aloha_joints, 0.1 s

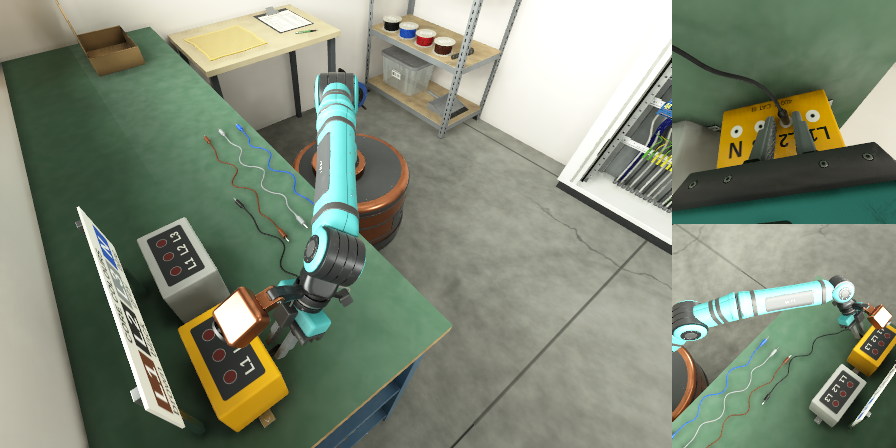R joints -73 40 51 -32 67 61, 477 975 59, 58 20 -79, -33 94 0, 23. Camera 432 1234 695, -18 -62 -77, -96 29 -1
[-1.272, 0.704, 0.898, -0.566, 1.166, 1.061, 0.21]

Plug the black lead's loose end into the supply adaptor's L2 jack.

[-1.295, 0.656, 0.920, -0.599, 1.263, 1.167, 0.21]
